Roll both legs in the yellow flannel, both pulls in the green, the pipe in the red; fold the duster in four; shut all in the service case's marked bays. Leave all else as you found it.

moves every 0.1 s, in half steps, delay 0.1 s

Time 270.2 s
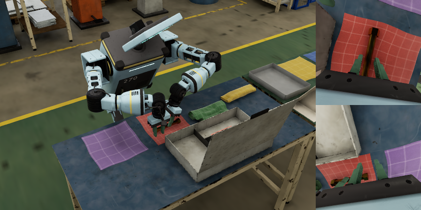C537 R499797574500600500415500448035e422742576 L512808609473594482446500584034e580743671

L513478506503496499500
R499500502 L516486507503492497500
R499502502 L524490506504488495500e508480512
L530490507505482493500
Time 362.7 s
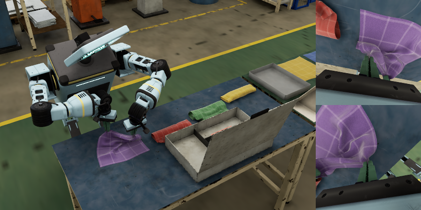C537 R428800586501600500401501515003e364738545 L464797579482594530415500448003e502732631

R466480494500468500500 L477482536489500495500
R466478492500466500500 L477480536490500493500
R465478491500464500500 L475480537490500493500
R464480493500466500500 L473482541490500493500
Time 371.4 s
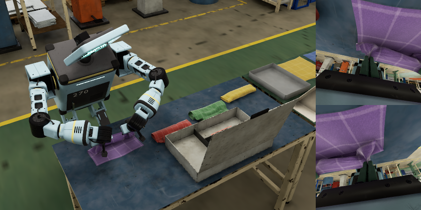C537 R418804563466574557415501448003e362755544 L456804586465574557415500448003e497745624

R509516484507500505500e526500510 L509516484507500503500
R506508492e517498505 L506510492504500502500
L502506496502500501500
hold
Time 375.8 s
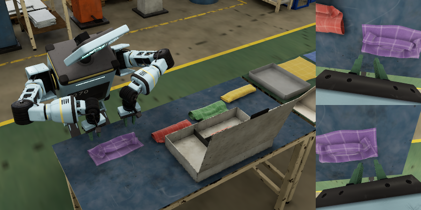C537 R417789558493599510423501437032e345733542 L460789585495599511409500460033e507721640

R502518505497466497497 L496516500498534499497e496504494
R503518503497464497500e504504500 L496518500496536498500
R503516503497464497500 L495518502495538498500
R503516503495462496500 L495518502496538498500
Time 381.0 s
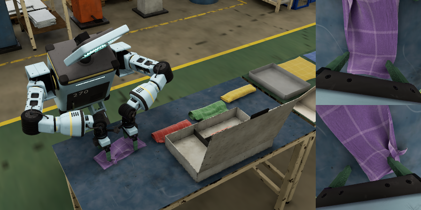C537 R427815554502600496553496415106e351747541 L461815574502600497448503585107e506737633

hold
hold
hold
R500498500504500502500
R500494500508500506494
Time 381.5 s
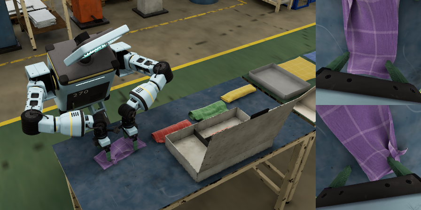C537 R427815554502600498553497415106e351747541 L461815574502600497448503585106e506737633

R501490498512500508500
R501488498514500508490
R500490496512500508500
R502492495508500506488e510494502
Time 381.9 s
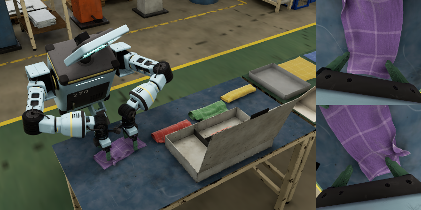C537 R427813553496600507552508415096e353748542 L461815574502600497448503585106e506737633

R504496491e508494501
R506500487500500500483e506498501
R508502482498500499500e502498501
R509500480496500498484
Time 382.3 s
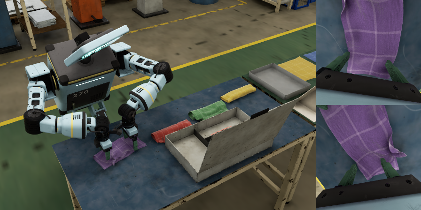C537 R428812552495600508552510415067e354747542 L461815574502600497448503585106e506737633

R507500484495500498500
R506502487493500495494
R503504493492500494500
R502508496492500494496
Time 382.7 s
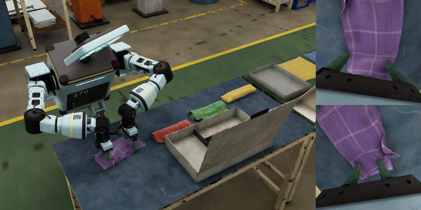C537 R430813548498600503552504415048e354746542 L461815574502600497448504585106e506737633

R501510498490500493500
R502512496488500492500
R501510498492500494500
R503508499495500498505
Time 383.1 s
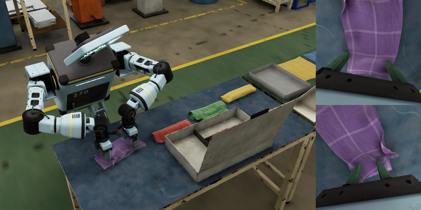C537 R430815548503600496552495415044e353747542 L461815574502600497448504585106e506737633

R502504496496500498500
R502506495500500500509
R504506491
R506506492502500501510
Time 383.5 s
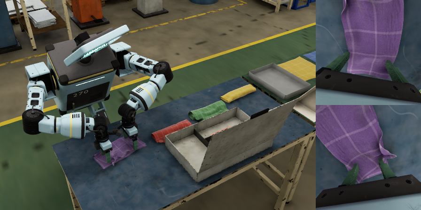C537 R430815547503600495552494415058e353747542 L461815574502600497448504585106e506737633

R507506490
R507506490500500500511
R507504490
R507506490499500502509
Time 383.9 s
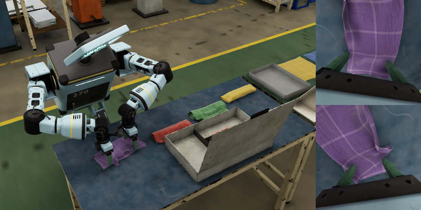C537 R432815545503600496552495415079e354747542 L461815574502600497448504585106e506737633

R506506487
R504506491500500500507
R506504492
R505506493
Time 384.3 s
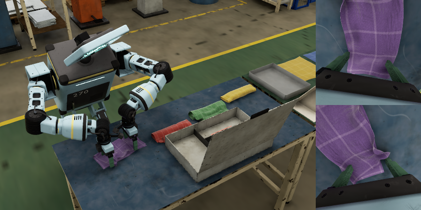C537 R433815543502600496552496415095e355748542 L461815574502600497448504585106e506737633

hold
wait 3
R501502498
R501498498
R499492497500500500500
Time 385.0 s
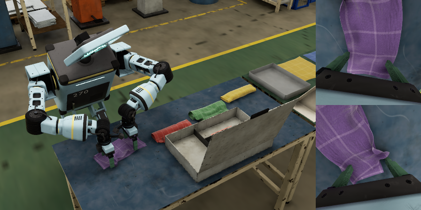C537 R433815542502600496552496415095e356748542 L461815574502600497448504585106e506737633

R499486497500500500497
R501482498500500500500
R500480500502500501497
R501478498502504501500
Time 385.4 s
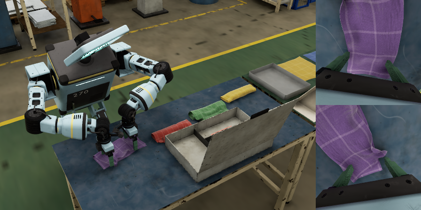C537 R433812542502600497552496415088e356747542 L461815574502600497448504585106e506737633

R503476497502510501494e504482502
R509472495502516501500
R510468493504520502493
R510468493504526502500
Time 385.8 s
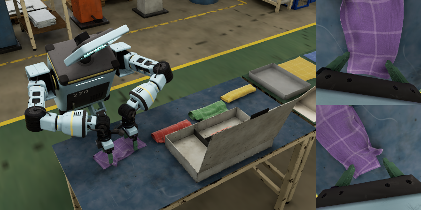C537 R434805541501600499543498410075e357743543 L461815574502600497448504585106e506737633

R511472494502528501494
R512478492502528501500
R512482492502530501496
R510490491502530501500
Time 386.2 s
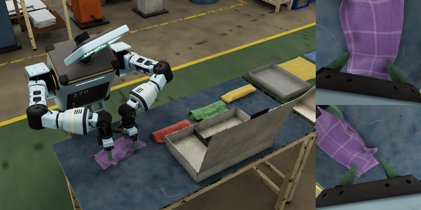C537 R437799539500600500521500402065e360741544 L461815574502600497448504585106e506737633

R510494493500530500495e509488504
R510498493500534500500
R510498493500536500497
R510500493500534500500
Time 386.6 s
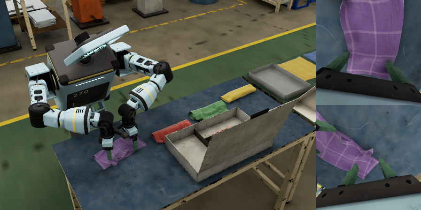C537 R439799538500600500500500400057e362739544 L461815574502600497448504585106e506737633

R509498495500532500500
R506498496500524500500
R503500497500514500500
R503500499500508500500
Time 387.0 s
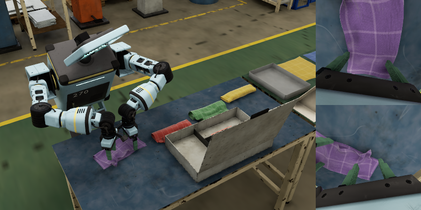C537 R440798537500600500478500402057e364739545 L461815574502600497448504585106e506737633

hold
hold
hold
R501504498500504500497
R503508497500512500494
